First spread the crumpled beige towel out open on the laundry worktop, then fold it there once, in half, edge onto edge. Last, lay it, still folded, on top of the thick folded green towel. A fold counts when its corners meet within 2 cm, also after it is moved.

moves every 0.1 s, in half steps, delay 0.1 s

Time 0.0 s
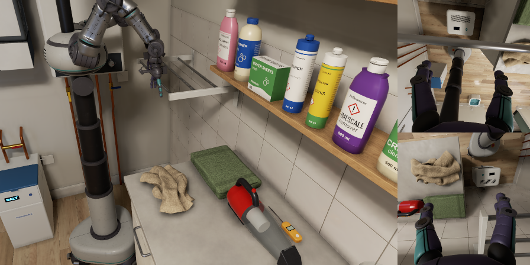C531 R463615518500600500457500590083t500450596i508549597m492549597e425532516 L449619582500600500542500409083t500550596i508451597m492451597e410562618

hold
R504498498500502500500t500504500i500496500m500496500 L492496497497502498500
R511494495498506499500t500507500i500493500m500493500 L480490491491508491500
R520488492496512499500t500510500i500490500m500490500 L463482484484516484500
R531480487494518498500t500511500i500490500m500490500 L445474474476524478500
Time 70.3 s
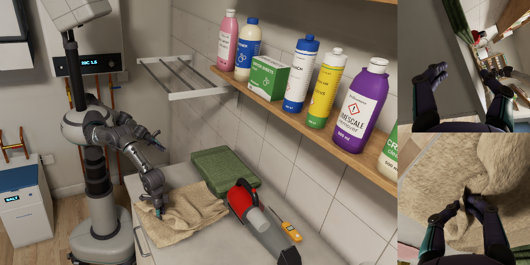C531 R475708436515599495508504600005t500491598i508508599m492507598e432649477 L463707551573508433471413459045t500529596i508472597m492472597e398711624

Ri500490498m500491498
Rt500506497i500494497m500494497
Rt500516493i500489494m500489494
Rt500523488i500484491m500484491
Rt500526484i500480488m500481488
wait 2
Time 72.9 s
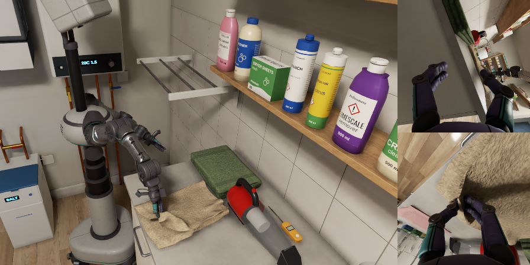C531 R474695427520593468510530595002t500492597i508504598m492504598e431640483 L463707551573508433471414459045t500529596i508472597m492472597e398711624

R496474499469498503500
R496474499469498503500
R497478500472500502500
R497484500479500502500
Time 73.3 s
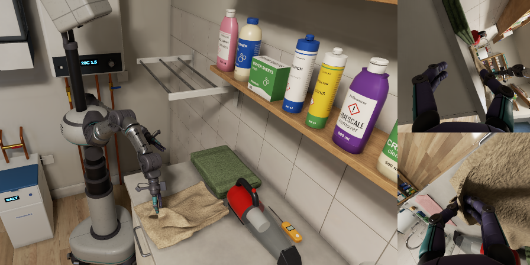C531 R473689427519583448508551586001t500492597i508504597m492504597e434635492 L463707551573508433471413459045t500529596i508472597m492472597e398711624

R497488500487498501500
R498494499493500500500
hold
R500498500500500500500
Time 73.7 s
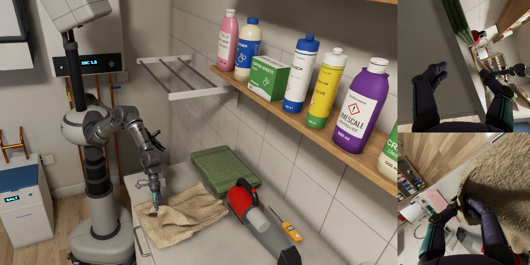C531 R473687427518579441507559581001t500492597i508504597m492504597e435635495 L463707551573508433471413459045t500529596i508472597m492472597e398711624

hold
hold
hold
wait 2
R498502496496498499500
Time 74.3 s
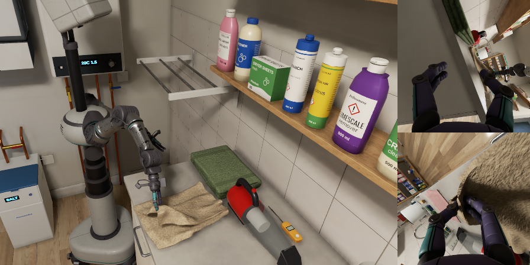C531 R473687427518579441507558581001t500492597i508504597m492504597e435635495 L463707551573508433471413459045t500529596i508472597m492472597e398711624

R499506492490498500500
R499510484484496501500
R498512479478496500500
R495514472473494500500
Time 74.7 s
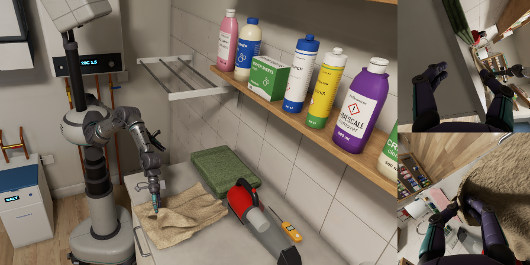C531 R473689424520572433505567574001t500492597i508504597m492504597e437637495 L463707551573508433471413459045t500529596i508472597m492472597e398711624

R496516471470492501500
R498518472473494500500
R497514473476496500500
R497510481483496500500
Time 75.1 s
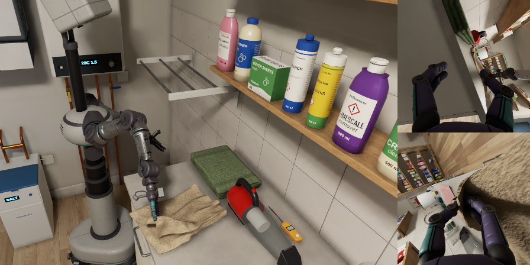C531 R472692417522557421501581559001t500491597i508504597m492504597e442643497 L463707551573508433471413459045t500529596i508472597m492472597e398711624

R498506489488496499500
R499502494
R498500499497500500500
hold
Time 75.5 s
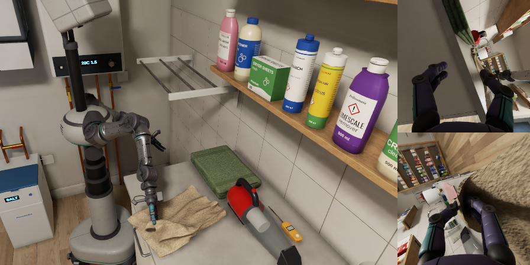C531 R472693416524553419500584555001t500491597i508504597m492504597e444645497 L463707551573508433471413459045t500529596i508472597m492472597e398711624

hold
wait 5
R500504500503500500500
R499508502507498500500
R497514505512496501500
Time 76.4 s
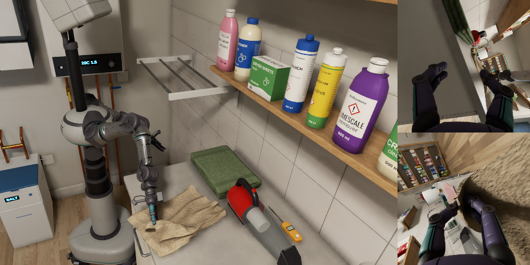C531 R472694416524555420500582557001t500491597i508504597m492504597e443644496 L463707551573508433471413459045t500529596i508472597m492472597e398711624

R494518508518496503500
R492522514522494503500
R490522518527494504500
R489522519528494505500
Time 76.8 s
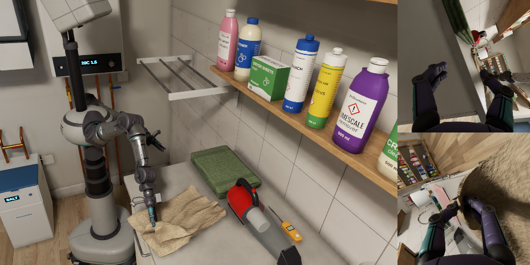C531 R470699419526567431496572569001t500492597i508504597m492504597e437641490 L463707551573508433471413459045t500529596i508472597m492472597e398711624

R488522521528494505500
R488518521525494506500
R489516519522496503500
R492512514517498504500
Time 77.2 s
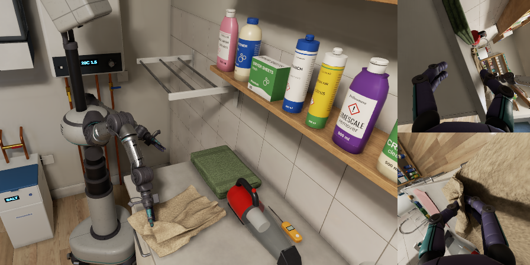C531 R468703423526580446491558581001t500492597i508504597m492504598e430638484 L463707551573508433471413459045t500529596i508472597m492472597e398711624

R494508508512498504500
hold
R499500502
hold
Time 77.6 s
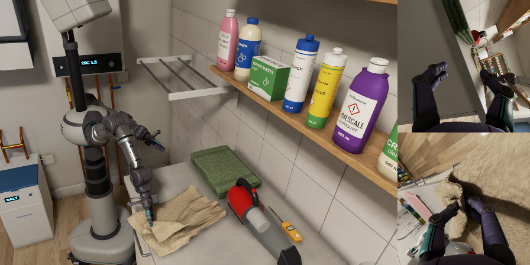C531 R468704425525583451490553584001t500492597i508504597m492504598e429638483 L463707551573508433471414459045t500529596i508472597m492472597e398711624

hold
hold
R498500496
R499500492
R500500486500498500500
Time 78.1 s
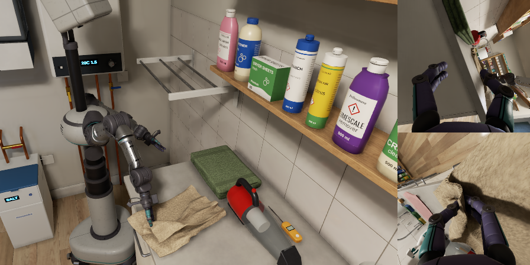C531 R467704424525583450490553584001t500492597i508504597m492504598e429638482 L463707551573508433471413459045t500529596i508472597m492472597e398711624

R501500481
R502500477500498500500
R503502475500496500500
R502502472
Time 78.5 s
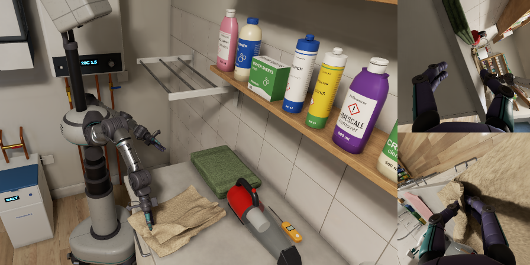C531 R468705419526583451488553584001t500492597i508504597m492504598e427641478 L463707551573508433471413459045t500529596i508472597m492472597e398711624

R502500472497498500500
R502500477499498502500
R502502480500496500500
R501502484
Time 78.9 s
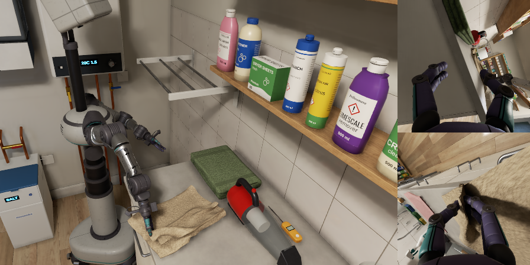C531 R468705414527583451486554583001t500492597i508504597m492504598e426645475 L463707551573508433471413459045t500529596i508472597m492472597e398711624

R500500490
R499498494
hold
R500500500
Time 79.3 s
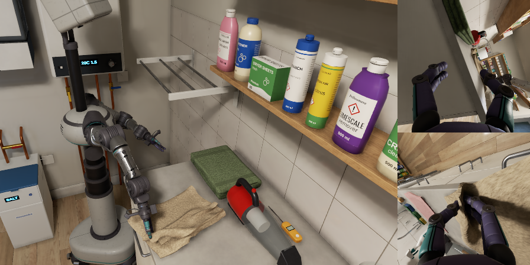C531 R468705412528583451486554583001t500492597i508504597m492504598e426647474 L463707551573508433471413459045t500529596i508472597m492472597e398711624

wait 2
R498498506502500501500
R497498515
R495498528503502502500e508478520
R494498537508504503500t500524485e509474526
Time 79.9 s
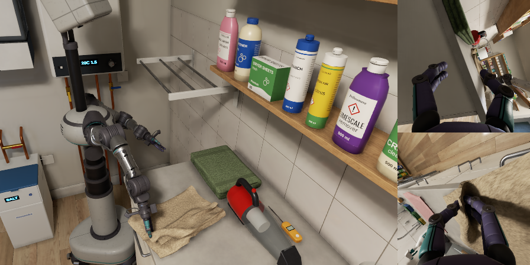C531 R468705415527583452486553584001t500492597i508504597m492504598e427644476 L463707551573508433471414459045t500529596i508472597m492472597e398711624

R494498540508502503500t500517490i500490494m500489493
R494498533506502502500t500500497i500505498m500504498
R495496521t500489499i500515499m500515499
R498496510502500501500t500487499i500516499m500516499
